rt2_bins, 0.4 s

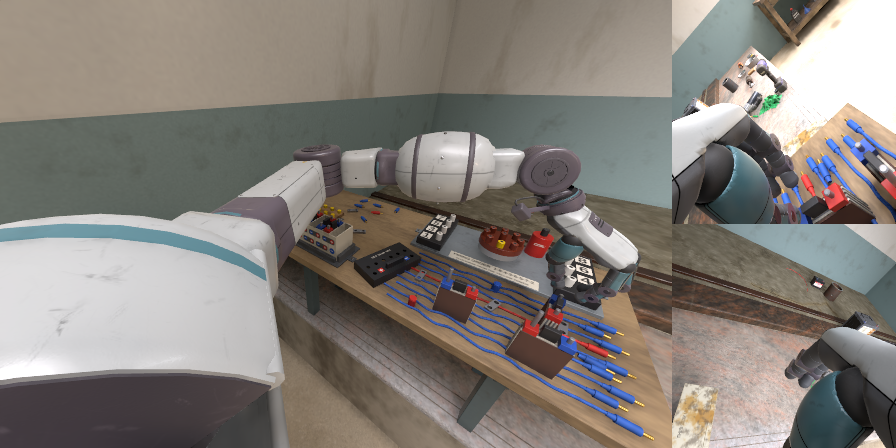R 805 -215 359, 0 0 -100, 100 -1 0, 119, tips 21 -14 152, 30 130 154, 6 130 155. L 752 232 153, 18 3 -98, -42 91 -5, 16, tips 21 -39 153, 34 -76 155, 9 -76 154. Base. Head 70 31. Camera 192 85 499, 29 80 -52, 94 -34 0

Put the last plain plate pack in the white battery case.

0 128 128 128 128 128 128 0 128 128 128 128 128 128 128 128 128 128 128 117 128 128 126 204 128 131 128 128 125 128 128 125 128 128 128 128 128 128
